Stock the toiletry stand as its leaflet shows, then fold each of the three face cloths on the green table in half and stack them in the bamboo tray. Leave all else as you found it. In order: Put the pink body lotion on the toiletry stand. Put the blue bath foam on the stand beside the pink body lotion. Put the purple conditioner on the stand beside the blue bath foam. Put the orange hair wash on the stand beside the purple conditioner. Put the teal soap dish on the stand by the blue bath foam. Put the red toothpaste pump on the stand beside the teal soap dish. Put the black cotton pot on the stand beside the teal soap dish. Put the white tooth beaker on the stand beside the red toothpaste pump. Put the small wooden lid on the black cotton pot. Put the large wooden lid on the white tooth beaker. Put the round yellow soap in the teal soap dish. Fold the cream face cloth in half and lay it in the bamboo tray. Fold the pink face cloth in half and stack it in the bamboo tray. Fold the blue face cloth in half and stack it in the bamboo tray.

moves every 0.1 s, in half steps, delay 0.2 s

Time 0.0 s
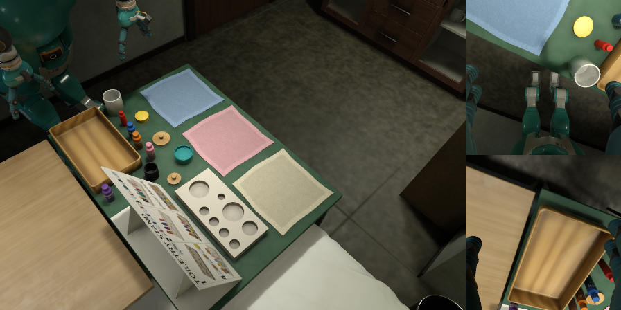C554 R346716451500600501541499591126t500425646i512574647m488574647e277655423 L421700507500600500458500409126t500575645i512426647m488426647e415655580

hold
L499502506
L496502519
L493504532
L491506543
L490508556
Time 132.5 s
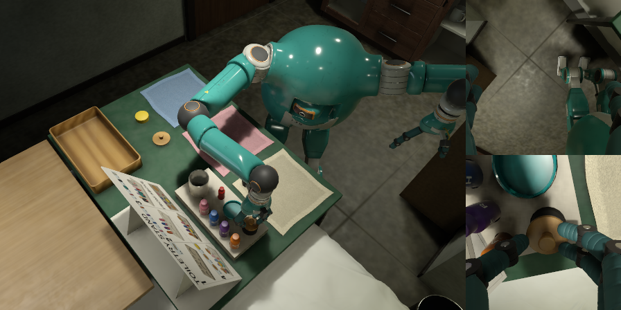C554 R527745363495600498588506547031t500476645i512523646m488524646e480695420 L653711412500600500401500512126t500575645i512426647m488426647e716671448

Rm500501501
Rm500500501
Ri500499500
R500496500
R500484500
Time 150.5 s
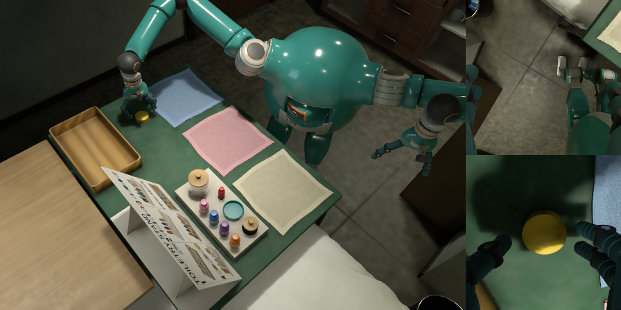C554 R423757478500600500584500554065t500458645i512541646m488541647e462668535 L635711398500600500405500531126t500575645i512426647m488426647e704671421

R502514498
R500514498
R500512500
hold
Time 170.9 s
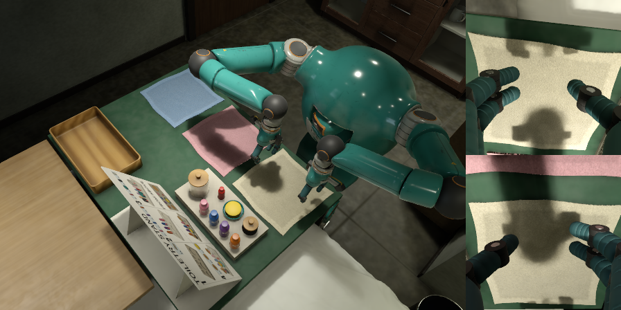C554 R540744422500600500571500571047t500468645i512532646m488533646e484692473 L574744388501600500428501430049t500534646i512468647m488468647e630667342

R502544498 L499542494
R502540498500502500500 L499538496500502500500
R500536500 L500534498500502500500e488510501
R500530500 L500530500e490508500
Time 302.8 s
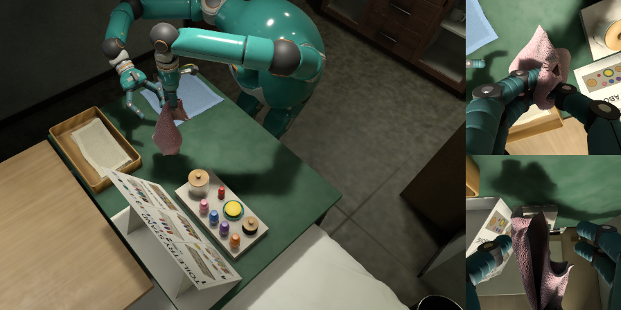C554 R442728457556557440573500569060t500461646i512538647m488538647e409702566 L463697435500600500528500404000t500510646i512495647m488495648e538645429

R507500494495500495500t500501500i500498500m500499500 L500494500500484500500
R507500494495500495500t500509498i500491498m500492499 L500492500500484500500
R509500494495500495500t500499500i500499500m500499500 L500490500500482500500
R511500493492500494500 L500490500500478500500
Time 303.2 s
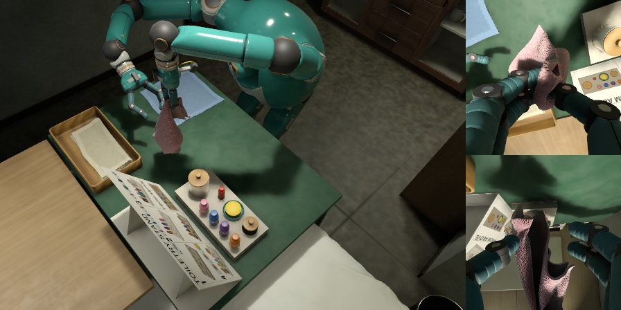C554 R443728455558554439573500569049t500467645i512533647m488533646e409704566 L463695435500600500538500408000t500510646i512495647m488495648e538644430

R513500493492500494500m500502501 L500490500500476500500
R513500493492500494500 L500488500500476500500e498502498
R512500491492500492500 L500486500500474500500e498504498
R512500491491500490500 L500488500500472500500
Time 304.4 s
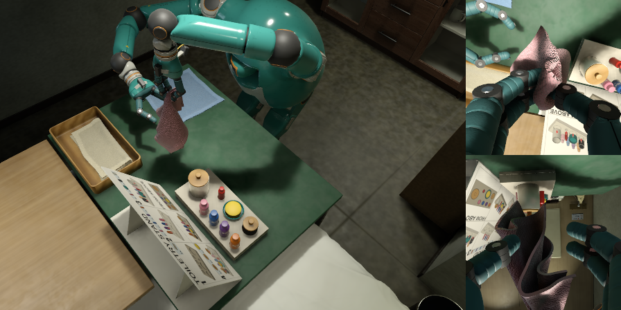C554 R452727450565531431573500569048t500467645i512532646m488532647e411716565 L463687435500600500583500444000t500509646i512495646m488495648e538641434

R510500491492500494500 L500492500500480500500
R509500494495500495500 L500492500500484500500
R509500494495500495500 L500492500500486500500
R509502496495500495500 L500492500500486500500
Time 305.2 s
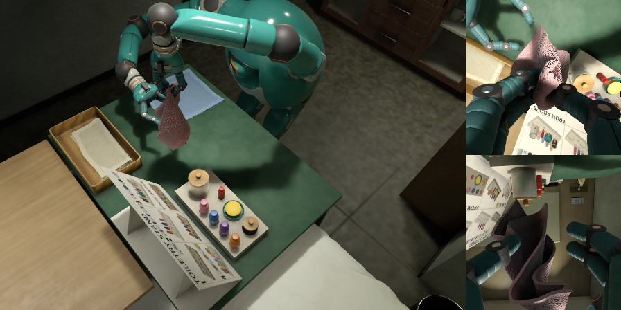C554 R455727447568519429573500569048t500467645i512532646m488532647e413723564 L463684435500600500594500466000t500509646i512495646m488495648e537639435

L500498500500498500500
hold
R500500500
hold
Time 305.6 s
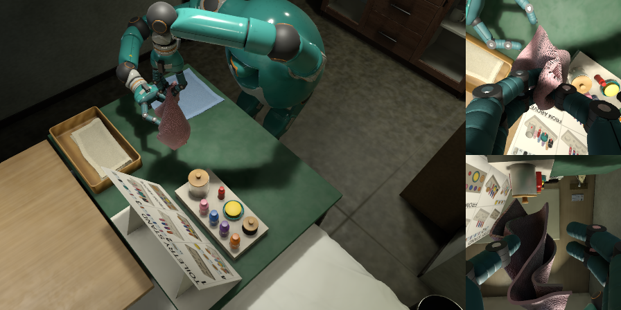C554 R456727447568517429573500569048t500467645i512532646m488532647e413724563 L463683435500600500595500469000t500509646i512495646m488495648e537639436

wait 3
R505502495498502498500t500503500i500497500m500496500
R512502489497504497500t500504500i500495500m500495500
R517504486495506495500t500504500m500495500
R521504483493506495500t500500501i500499500m500499500
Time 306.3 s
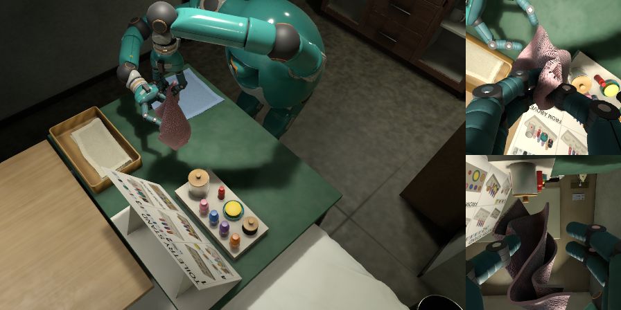C554 R457727446567516427574500568044t500469645i512530646m488530647e413725563 L463683435500600500595500469000t500509646i512495646m488495648e537639436

R525504482492508494500t500506499i500496499m500495499
R526504478492510492500t500503500i500498500m500498500
R529506475492510492500t500507498i500495499m500494498
R530506471492510494500t500500501i500500501m500501500
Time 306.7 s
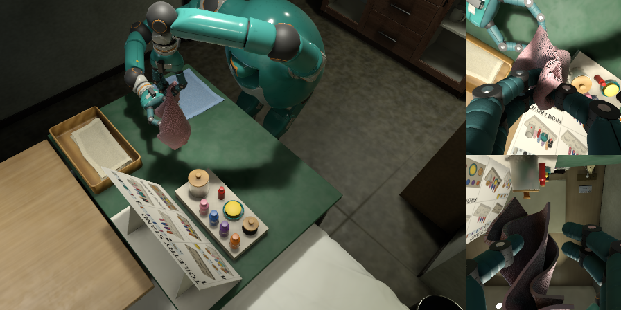C554 R462728441563509423577500563035t500473645i512526646m488525646e415729561 L463683435500600500595500469000t500509646i512495646m488495648e537639436

R528506471493508495500
R524504472493504497500
R519502475495502497500t500499500
R516500480
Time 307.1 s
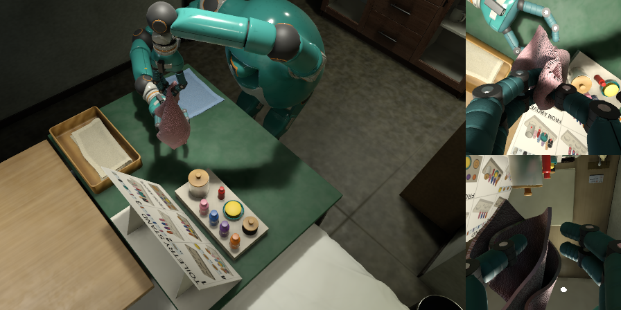C554 R468729435559502419581500559035t500473646i512526647m488526646e418734556 L463683435500600500595500469000t500509646i512495646m488495648e537639436

R513500485500502498500
R508502488
hold
R502500498
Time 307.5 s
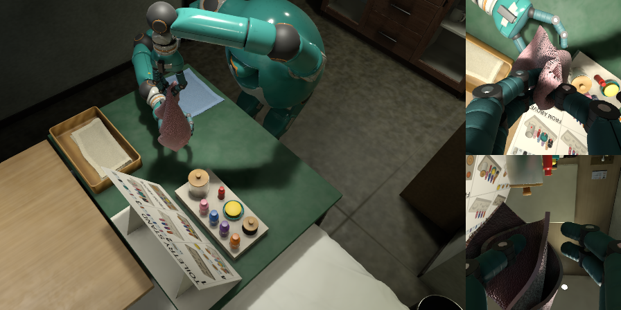C554 R471729432558500419581500558036t500473645i512526647m488526646e419735552 L463683435500600500595500469000t500509646i512495646m488495648e537639436

hold
hold
hold
hold
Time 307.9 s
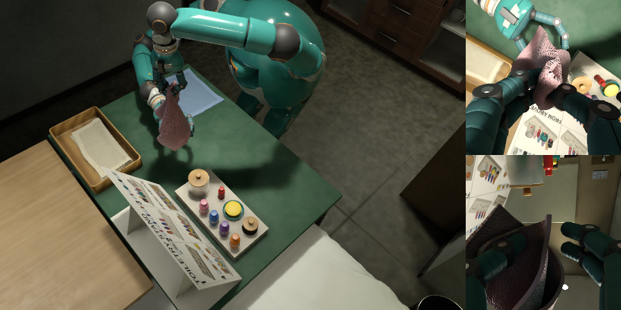C554 R471729431558500419581500558036t500473645i512526647m488526646e419735552 L463683435500600500595500469000t500509646i512495646m488495648e537639436

hold
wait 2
Rt500503500i500496500m500497500
Rt500505500i500494500m500496500
Rt500505500m500496500
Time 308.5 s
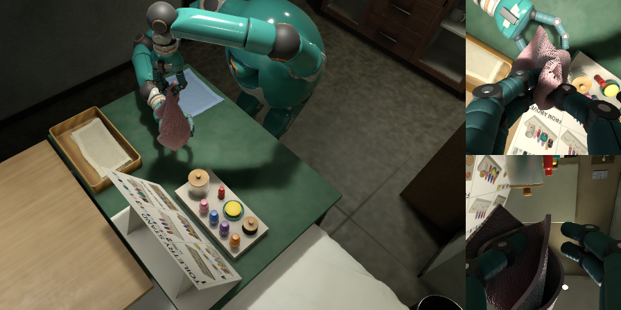C554 R471729431558500419581500558035t500474645i512525647m488526646e419735552 L463683435500600500595500469000t500509646i512495646m488495648e537639436

Rt500505500i500494500m500496500
Rt500505500i500494500m500496500
Rt500505500i500494500m500496500
Rt500505500i500494499m500496500
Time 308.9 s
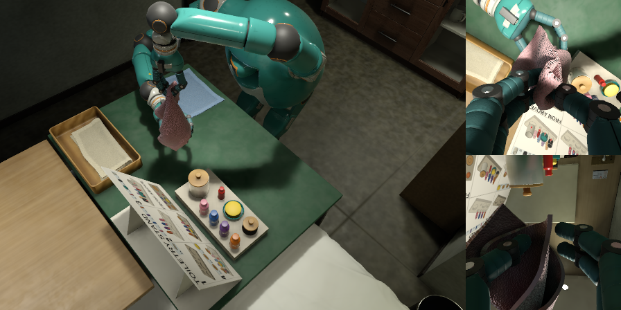C554 R471729431558500419581500558022t500480645i512518647m488521646e419735552 L463683435500600500595500469000t500509646i512495646m488495648e537639436

Rt500505500i500494499m500496500
Rt500505500i500494500m500496500
Rt500505500m500496500
Rt500505500i500496500m500496500
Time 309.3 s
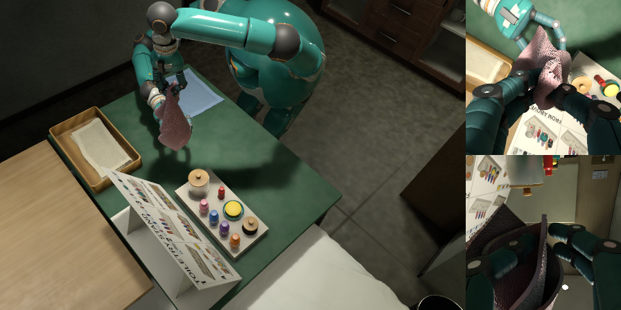C554 R471729431558500419581500558011t500486645i512511646m488516646e419735552 L463683435500600500595500469000t500509646i512495646m488495648e537639436

Rt500505500i500495500m500496500
Rt500505500i500495500m500496500
Rt500505500i500495500m500496500
Rt500505499i500494499m500495500
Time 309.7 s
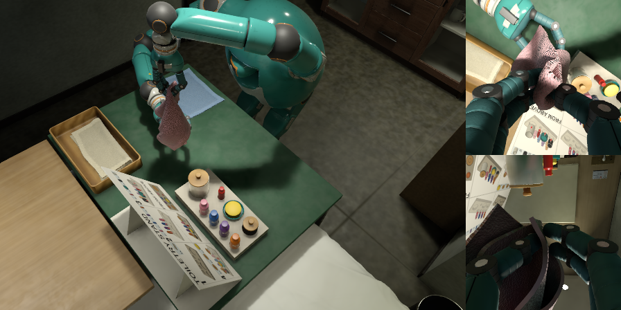C554 R471729431558500419581500558001t500491646i512507647m488512646e419735552 L463683435500600500595500469000t500509646i512495646m488495648e537639436

Rt500506499i500493499m500495500
Rt500502499m500495500
Ri500497499m500494500
Ri500497498m500494499
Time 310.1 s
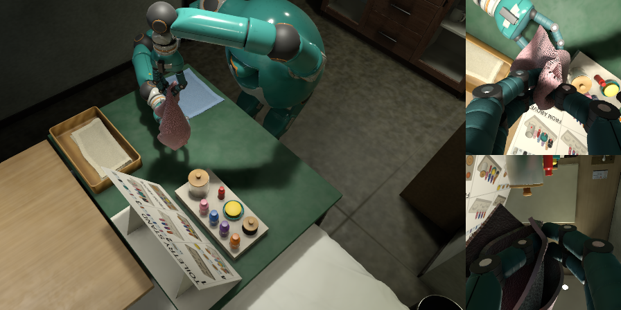C554 R471729431558500419581500558000t500492647i512506649m488508647e419735552 L463683435500600500595500469000t500509646i512495646m488495648e537639436

Rm500493499
Rt500510496i500491496m500494497
Rt500518491i500485493m500488494
Rt500525486i500479489m500483490
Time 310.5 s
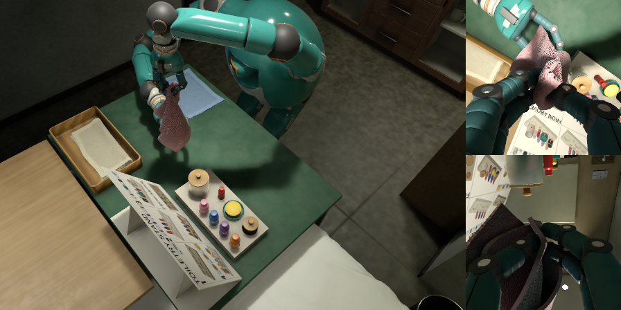C554 R471729431558500419581500558000t500491647i512505648m488506648e419735552 L463683435500600500595500469000t500509646i512495646m488495648e537639436

Ri500480490
Rt500523487
hold
hold
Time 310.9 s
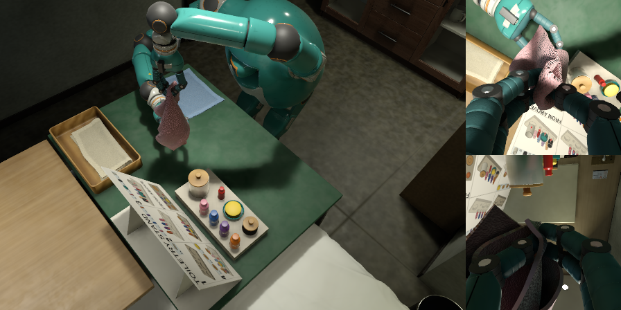C554 R471729431558500419581500558000t500492646i512504647m488505647e419735552 L463683435500600500595500469000t500509646i512495646m488495648e537639436

hold
hold
hold
hold
hold
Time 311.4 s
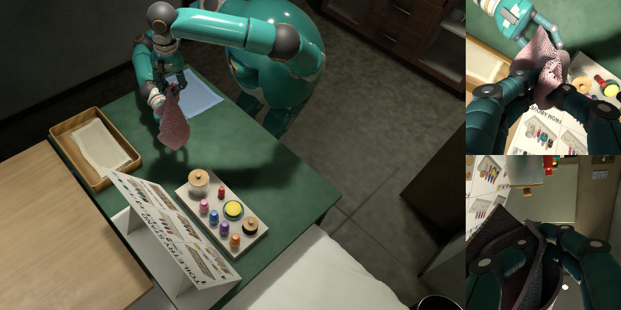C554 R471729431558500419581500558000t500492646i512503647m488505647e419735552 L463683435500600500595500469000t500509646i512495646m488495648e537639436

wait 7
R499498504500500502500 L502500500500504500500
R495496507503500503500 L505502497500508500500
R492494512508498506500 L509504496500514500500
R491490514510498508500 L511506495500522500500
R490486519514498509500 L513506495500528500500
R486486522517496511500 L517508494500530500500
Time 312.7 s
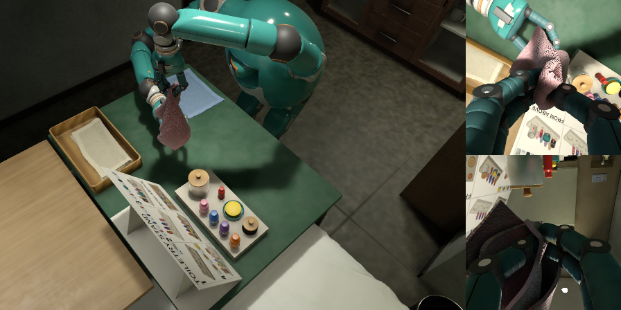C554 R470728433559505419581500559000t500492646i512503647m488505647e416728553 L465684435500600500592500461000t500509646i512495646m488495648e539639434

R487484523517496512500 L519508492500532500500
R487484525518496514500 L519508492500534500500
R487482523518496514500 L517508494500534500500
R487482523517496512500 L517510494500532500500
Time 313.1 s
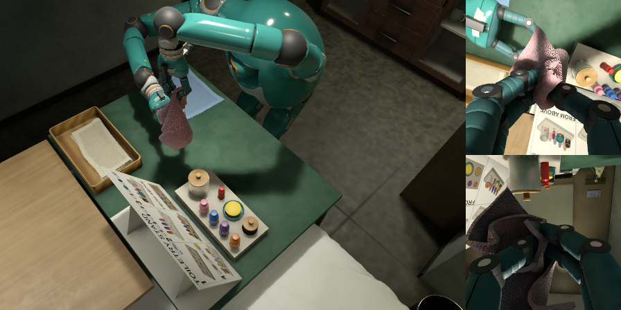C554 R467725438560519422580500561000t500492646i512503647m488505647e411712556 L468686433500600500581500441000t500509646i512495646m488495648e543641430

R491482523515496513500 L517512492500528500500
R492480520515496513500 L517510494500528500500
R490478521515496513500 L518510496498526500500
R491476523515494513500 L520512496498526502500e522516479
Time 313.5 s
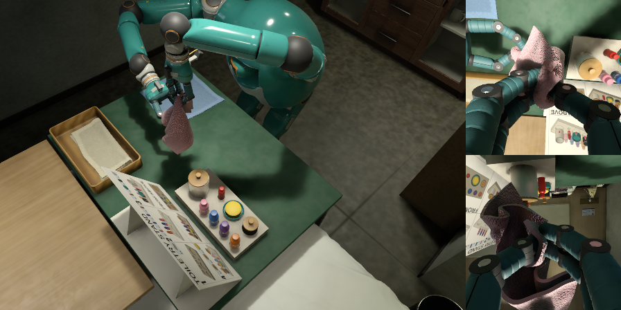C554 R465722443559534427578500563000t500492646i512503647m488505647e409699558 L472688432500600500566500424000t500509646i512495647m488495648e547642427

R491476523516494515500 L520514496499526504500e525520476
R492474520518496514500 L520514498497528505500
R492472520518496514500 L520514499497528505500
R495472522518494514500 L520514499497526505500
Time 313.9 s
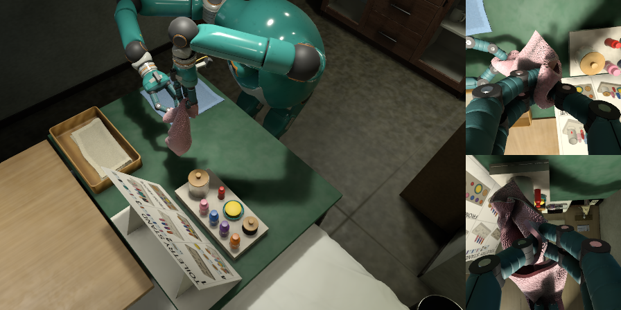C554 R463718448557549434575501566000t500492646i512503647m488505647e410689559 L476691431497600499549501413000t500509646i512495647m488495648e552645423

R497472521516496515500 L520514498499526504500e526518480
R498470519516496515500 L520514499499526504500e525526476
R500472516516496515500 L518516500497526507500e526524478
R504472516515498513500 L516516500497526507500
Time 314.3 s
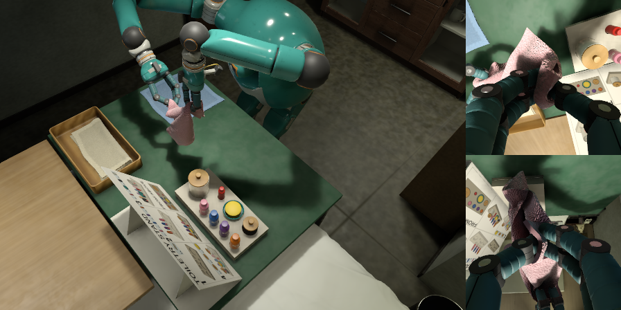C554 R461712453553562442573501568000t500492646i512503647m488505647e411680559 L480693431493600498531501405000t500509646i512495647m488495648e558649418

R507472515515500513500 L516514500497526507500
R509472512516500515500 L517514502499526506500
R509472512516498515500 L517516502500526508500
R509470510516498515500 L517516502500524510500
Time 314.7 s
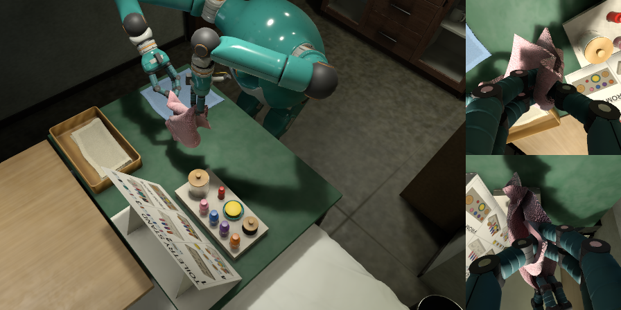C554 R462706456547573451573500569000t500492646i512503647m488505647e414672556 L484697431488599498512500401000t500509646i512495647m488495648e564653415

R510470510516500515500 L517516502501526512500
R511470512516500515500 L519516504501526512500
R510470510516500515500 L517516504501526512500
R510470510516500515500e525458476 L515516505503526514500
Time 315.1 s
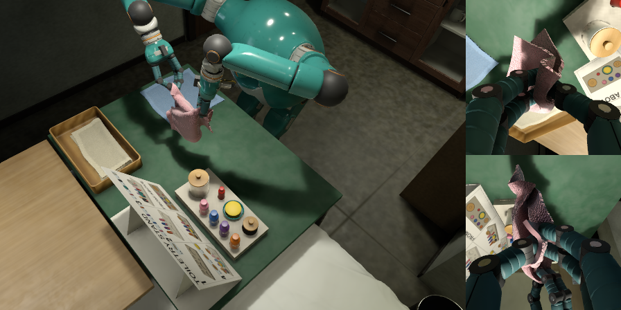C554 R464700459538583460572500569000t500492646i512503647m488505646e417665552 L487700431480598502493500400000t500509646i512495647m488495648e572657413

R510470510516500515500 L515516505503524514500
R512470509516500515500 L515516505503524514500
R512474508515500513500m500484492 L514516507503524514500
R510474506513500511500 L514514507506522515500
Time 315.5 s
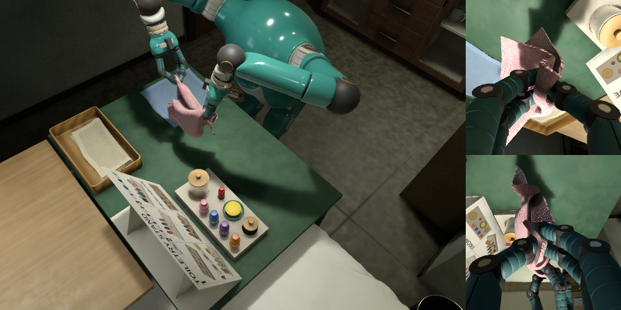C554 R466694461528591470572500569000t500492646i512503647m488505646e423656546 L491704433471596508475500403000t500509646i512495647m488495648e581661411

R510476506513500511500 L512512508506520515500
R510476506513500511500 L508512508505520513500
R510478506511500512500 L506512509507520513500
R512480506511500512500 L505512511509520514500
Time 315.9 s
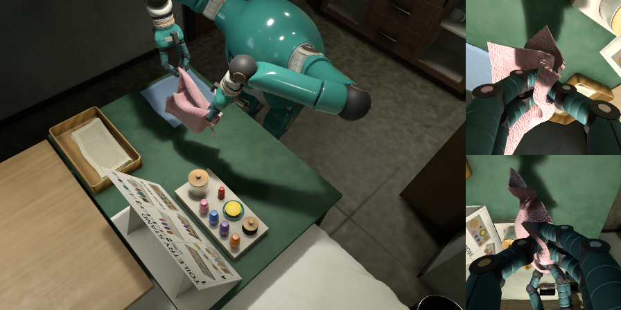C554 R467689463520596479572500569000t500492646i512503647m488505646e428651541 L493707434463592516459500409000t500509646i512495647m488495648e588665410

R515480503511500512500 L505512513510520518500
R515478503513500511500 L506512515513522520500
R517478502512500509500 L504512516515524519500
R516480500510500510500 L504512516515522519500
